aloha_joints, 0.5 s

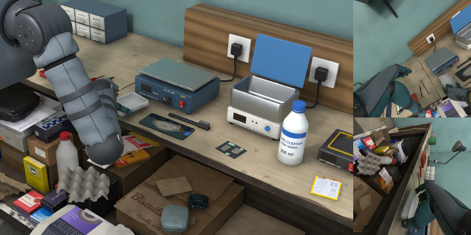R joints 0 33 -41 117 8 -38 -42, 410 -59 21, 73 -12 -67, 17 99 0, 50, tips 15 2 125, 14 90 125, 6 45 63, -10 43 56, -22 42 51. L joints 116 30 -77 119 85 -102 88, 381 37 367, 0 0 -100, -100 0 0, 96, tips 15 12 123, 21 -106 124, 4 -106 125, -13 -107 122, -28 -104 102. Torso joints 755. Camera -532 -940 746, 70 50 -51, 59 -81 3
[2.018, 0.515, -1.335, 2.075, 1.482, -1.773, 1.530, 1.00, 0.015, 0.012, 0.123, 0.021, -0.106, 0.124, 0.004, -0.106, 0.125, -0.013, -0.107, 0.122, -0.028, -0.104, 0.102, 0.008, 0.576, -0.707, 2.047, 0.147, -0.663, -0.736, 0.53, 0.015, 0.002, 0.125, 0.014, 0.090, 0.125, 0.006, 0.045, 0.063, -0.010, 0.043, 0.056, -0.022, 0.042, 0.051, 0.755]

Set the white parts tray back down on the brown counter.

[2.017, 0.515, -1.336, 2.073, 1.482, -1.772, 1.529, 1.00, 0.015, 0.012, 0.123, 0.021, -0.106, 0.124, 0.004, -0.106, 0.125, -0.013, -0.107, 0.122, -0.028, -0.104, 0.102, 0.001, 0.568, -0.712, 2.006, 0.138, -0.621, -0.739, 0.38, 0.014, 0.013, 0.125, 0.015, 0.079, 0.125, 0.006, 0.044, 0.063, -0.011, 0.043, 0.056, -0.022, 0.042, 0.051, 0.755]
